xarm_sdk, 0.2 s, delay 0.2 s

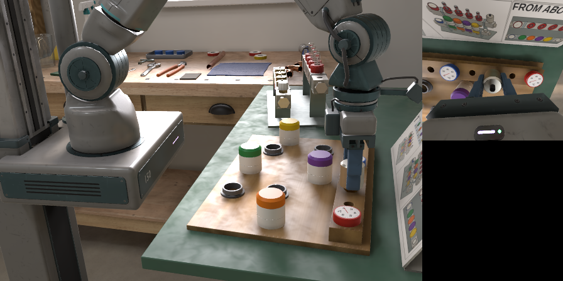R 552 -122 58, 0 0 -100, 4 -100 0, 37. Base. Camera 484 -824 397, -21 91 -36, 98 21 -6
arm.set_servo_cartesian([551.6, -121.8, 58.2, -179.9, -0.1, 2.5])
arm.set_gripper_position(283)
base.move(0.0, 0.0, 0.0)

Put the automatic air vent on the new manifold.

arm.set_servo_cartesian([550.3, -108.8, 85.4, -179.7, -0.2, 6.2])
arm.set_gripper_position(0)
